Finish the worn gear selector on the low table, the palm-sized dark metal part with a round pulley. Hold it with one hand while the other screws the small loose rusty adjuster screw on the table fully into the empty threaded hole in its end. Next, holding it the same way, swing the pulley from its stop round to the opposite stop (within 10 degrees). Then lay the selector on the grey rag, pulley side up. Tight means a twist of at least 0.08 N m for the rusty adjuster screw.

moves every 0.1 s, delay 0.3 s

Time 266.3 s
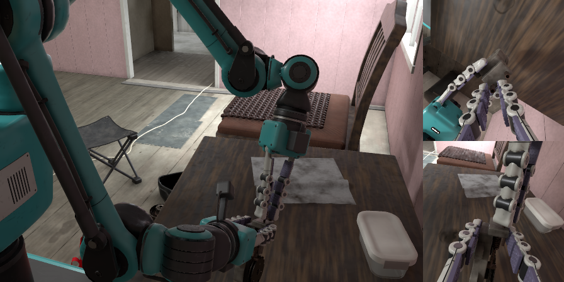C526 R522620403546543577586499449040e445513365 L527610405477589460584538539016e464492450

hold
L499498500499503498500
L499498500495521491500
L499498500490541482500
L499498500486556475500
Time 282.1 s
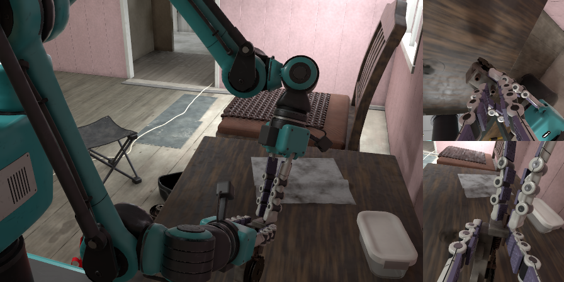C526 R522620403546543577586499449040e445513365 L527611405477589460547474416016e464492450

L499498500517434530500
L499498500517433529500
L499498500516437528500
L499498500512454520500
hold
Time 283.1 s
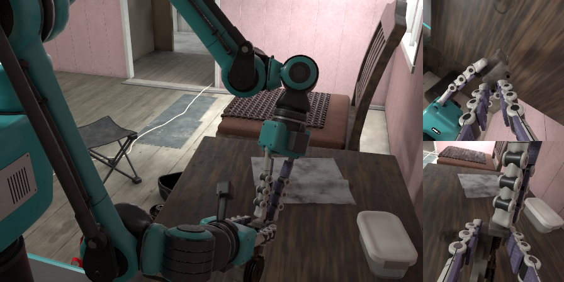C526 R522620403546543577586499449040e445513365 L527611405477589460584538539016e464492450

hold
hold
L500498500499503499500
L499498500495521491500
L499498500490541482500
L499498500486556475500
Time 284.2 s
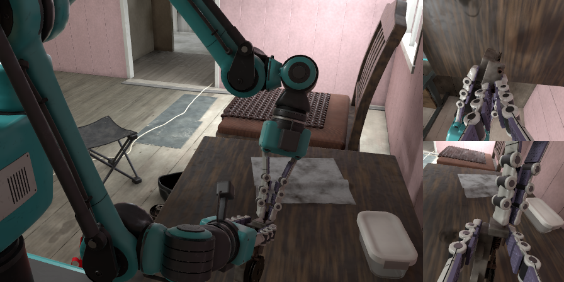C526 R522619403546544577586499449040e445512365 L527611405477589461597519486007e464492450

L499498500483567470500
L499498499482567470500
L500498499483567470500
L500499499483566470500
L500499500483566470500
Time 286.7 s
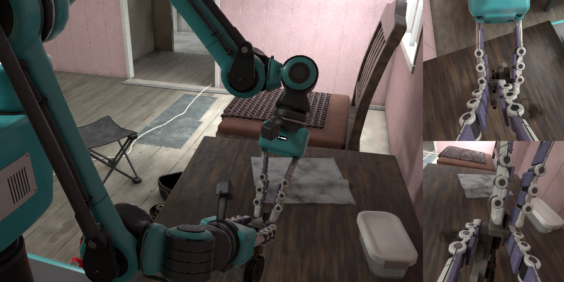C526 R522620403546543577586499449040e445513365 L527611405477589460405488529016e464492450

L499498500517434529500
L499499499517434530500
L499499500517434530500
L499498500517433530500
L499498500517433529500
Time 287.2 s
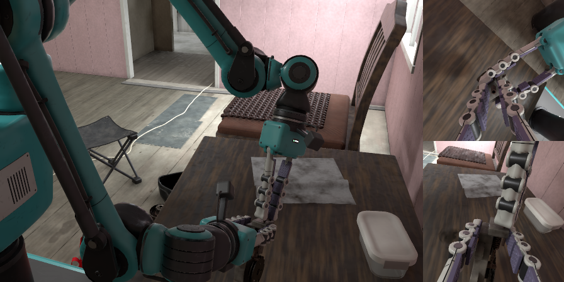C526 R522619403546543577586499449040e445513365 L527611405477589460433456440016e464492450

L499498500517433529500
L499498500517434530500
L499498500517434530500
L500498500517434530500
L499498500517433529500
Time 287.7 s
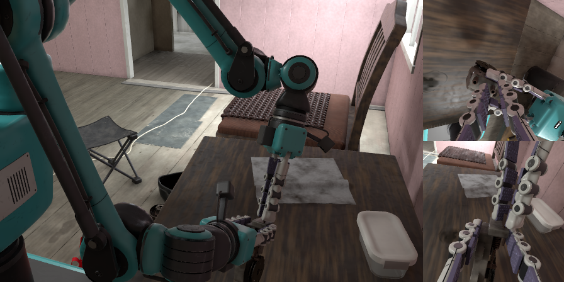C526 R522619403546543577586499449040e445513365 L527611405477589460528467410016e464492450

L499498500517433529500
L499498500517433529500
L499499500517433530500
L499499500516437528500
L499499500512454521500
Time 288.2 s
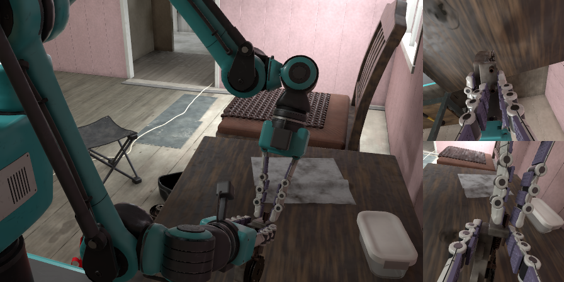C526 R522619403546543577586499449040e445513365 L527611405477589460595511470016e464492450

L499498500
hold
L499498500501497501484
hold
hold
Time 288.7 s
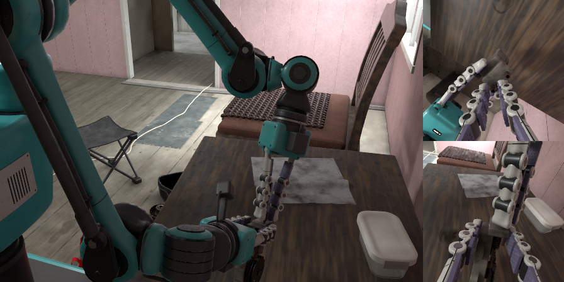C526 R522620403546543577586499449040e445513365 L527611405477589460584539538016e464492450

hold
hold
hold
L500498500499503498500
L500498500494521491500
L500498500489541482500
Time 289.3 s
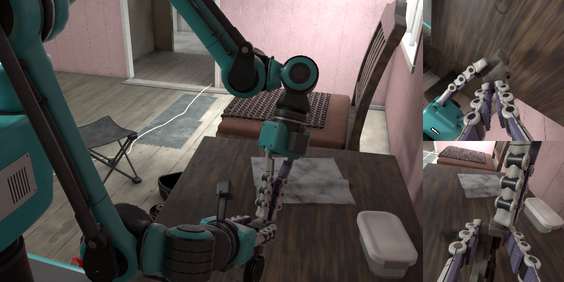C526 R522619403546544577586499449040e445513365 L527611405477589461583539539007e464492450

L499498500485556475500
L499498500484563472500
L499498500483565471500
L499498500483566470500
L500498500483566470500
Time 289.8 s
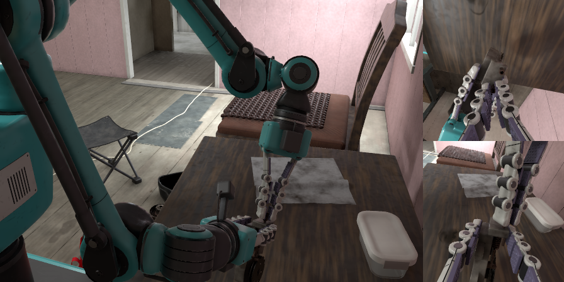C526 R522620403546544577586499449040e445512365 L527611405477589460597523495007e464492450

L500498500483567470500
L500498500483567470500
L500498499483567471500
L500498499483566471500
L500498499483566470500
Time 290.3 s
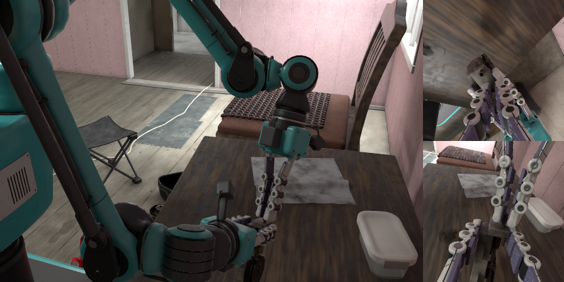C526 R522619403546544577586499449040e445512365 L527611405477589461544473414007e464492450

L500498500482567470500
L499498500482567470500
L500498500482567470500
L500498499483566470500
L500498499483566470500
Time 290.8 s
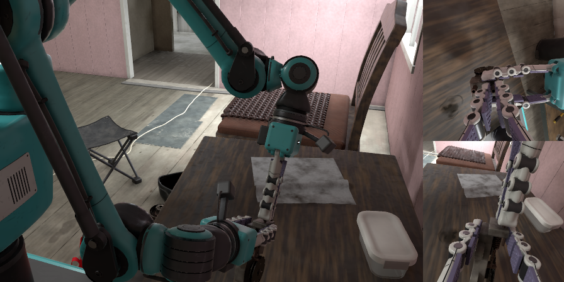C526 R522619403546544577586499449040e445512365 L527611405477589461456454423007e464492450

L499498499483566470500
L499498499482567470500
L499498499483563472500
L499498499488546480500
L499498499493526489510
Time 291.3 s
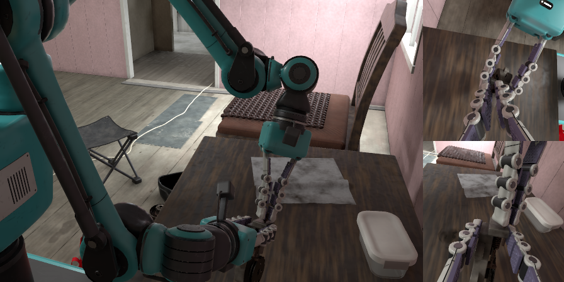C526 R522619403546544577586499449040e445512365 L527611405477589461403477504007e464492450

L499498499497511495509
hold
hold
hold
hold
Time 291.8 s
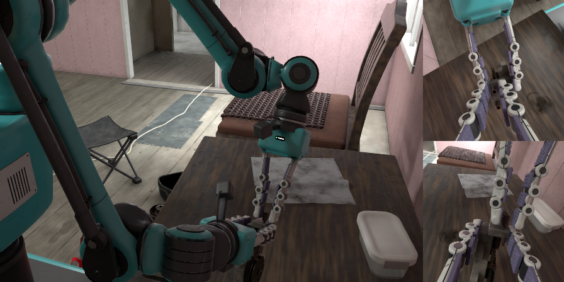C526 R522620403546543577586499449040e445513365 L527611405477589461415501552017e464492450

L500498501505479509500
L500498501510458518500
L500498501515442526500
L499498500516436529500
L499498500517435529500
L499498500517434529500
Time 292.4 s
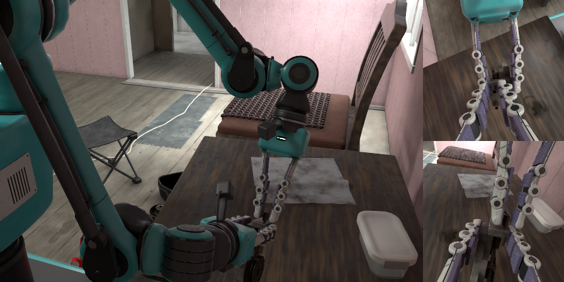C526 R522620403546543577586499449040e445513365 L527611405477589460407493537016e464492450

L499498500517434529500
L499498500517433530500
L499498500517433530500
L499498500517433530500
L499498500517434530500
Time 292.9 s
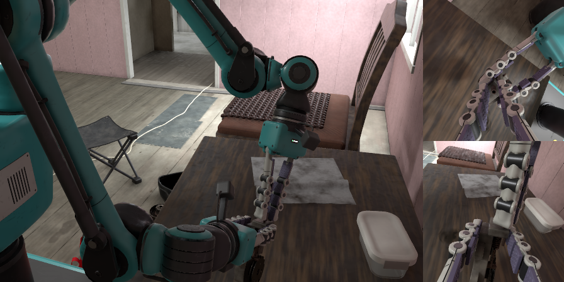C526 R522619403546543577586499449040e445513365 L527611405477589460426458448016e464492450

L499498500517434529500
L500499500517434529500
L499499500517433529500
L499498500517433530500
L499498500517433530500
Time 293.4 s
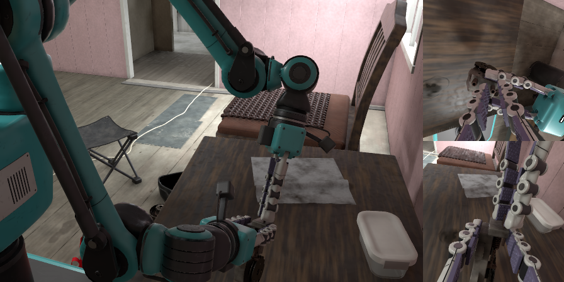C526 R522620403546543577586499449040e445513365 L527611405477589460518464409016e464492450

L499498500517433530500
L499498500517434529500
L499498500517434529500
L499498500516437528500
L499498500512454520500
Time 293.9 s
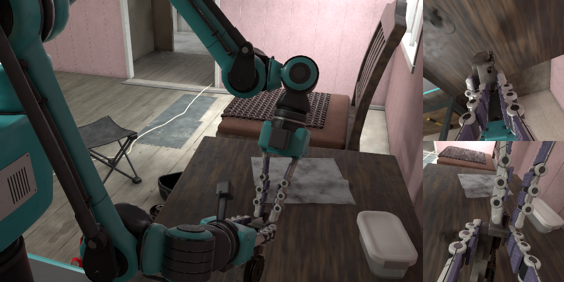C526 R522620403546543577586499449040e445513365 L527611405477589460592506461016e464492450

L500498500507474511500
hold
L499498500501497501484
L499499500500499500500
hold
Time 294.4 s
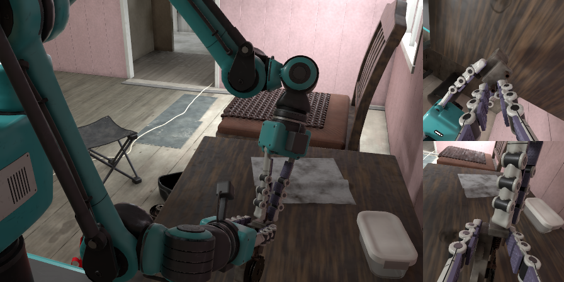C526 R522620403546543577586499449040e445513365 L527611405477589461585538536016e464492450

hold
hold
hold
L499498500499503499500
L499498500495521491500
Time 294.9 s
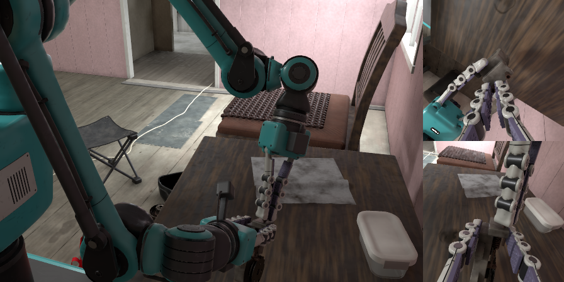C526 R522620403546544577586499449040e445513365 L527611405477589460584539539007e464492450

L499498500489541482500
L499498500485556475500
L499498500484563472500
L500498500483565471500
L500498500483566470500
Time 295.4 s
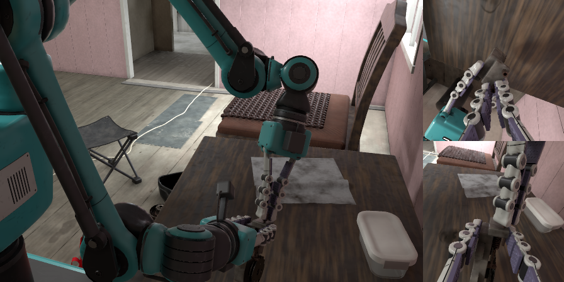C526 R522620403546544577586499449040e445512365 L527611405477589460595530513007e464492450

L500499500483566470500
L500499500483567470500
L500498500483567470500
L500498500483567470500
L500498499483566470500
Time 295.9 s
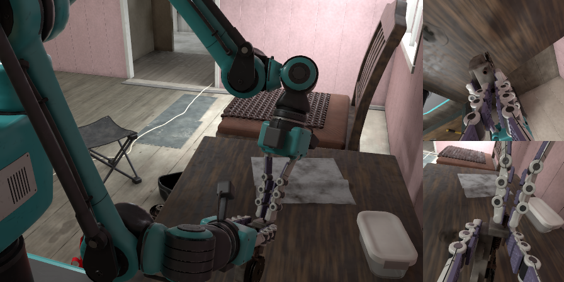C526 R522620403546544577586499449040e445512365 L527611405477589460569486429007e464492450

L500498499483566470500
L500498499483566470500
L500498499483567470500
L500498499482567470500
L499498499482567470500
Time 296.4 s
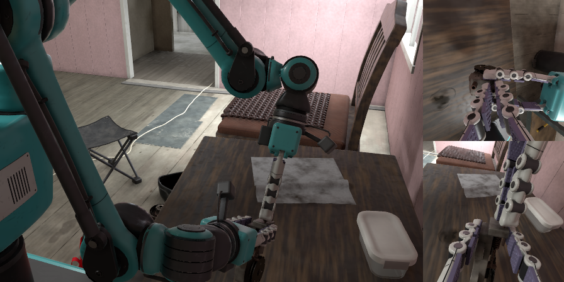C526 R522619403546544577586499449040e445512365 L527611405477589461475455414007e464492450

L499498499482566470500
L499498499482566470500
L499498499483566470500
L500498499484563472500
L499498499488546479500
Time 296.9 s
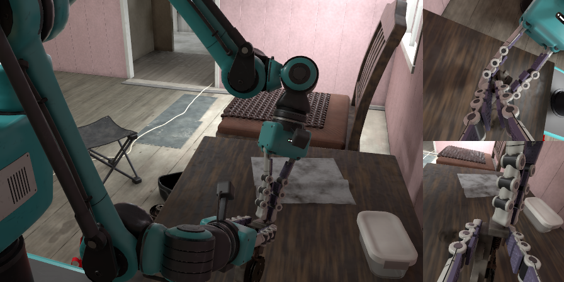C526 R522619403546544577586499449040e445512365 L527611405477589460406469485007e464492450

L499498499493526488510
L499498500497511495509
hold
L499498500499501500500
hold
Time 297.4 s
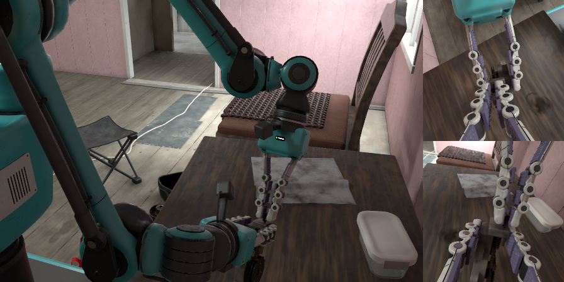C526 R522619403546544577586499449040e445512365 L527611405478589461414501552009e464492450

hold
hold
L500499500506479509500
L500498500511458518500
L500498500515442525500
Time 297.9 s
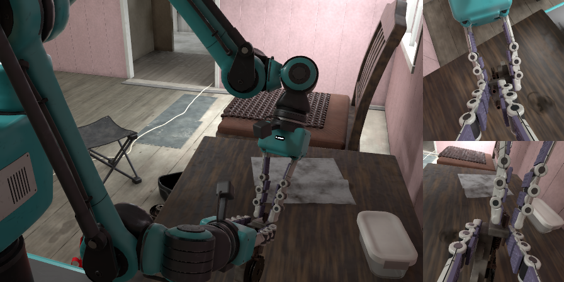C526 R522620403546543577586499449040e445513365 L527611405477589460415502553016e464492450

L499498500516436528500
L499498500517435529500
L499498500517434530500
L499498500517434530500
L499498500517433529500
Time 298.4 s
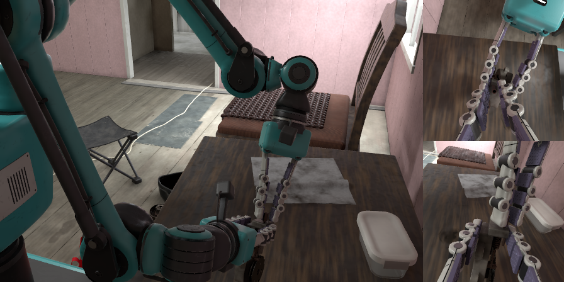C526 R522619403546543577586499449040e445513365 L527611405478589460404472492016e464492450

L499498500517433529500
L499498500517433529500
L499499499517433530500
L499499500517434530500
L499498500516434530500
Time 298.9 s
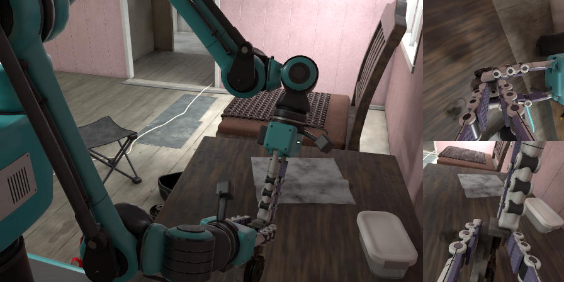C526 R522619403546543577586499449040e445513365 L527611405478589461468455417016e464492450

L499498500517434529500
L499498500517433529500
L499498500517433529500
L499498500517433529500
L500498500517433529500
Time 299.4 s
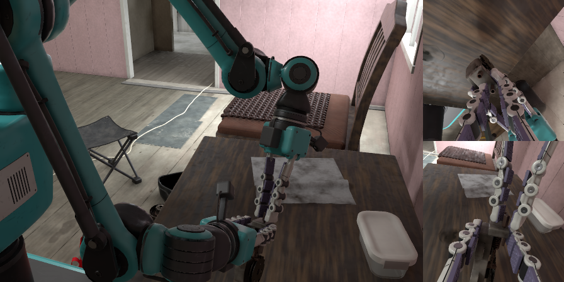C526 R522620403546543577586499449040e445513365 L527611405477589460563483425016e464492450

L500498500517433530500
L499498500516437528500
L499499500511454520500
L499499500506474511500
hold
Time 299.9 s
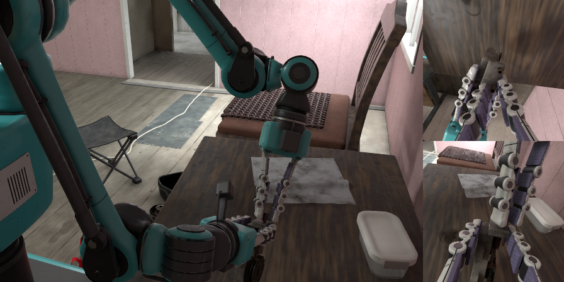C526 R522619403546543577586499449040e445513365 L527611405477589461596528508016e464492450

L499498500501497501484
hold
hold
L500498500500500500500
L500498500499503499500
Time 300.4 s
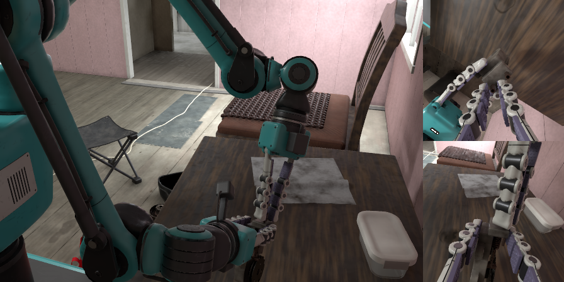C526 R522620403546543577586499449040e445513365 L527611405478589460584539539014e464492450

L499498500495521491500
L499498500490541482500
L499498500486556475500
L499498500484563472500
L500498500483565471500
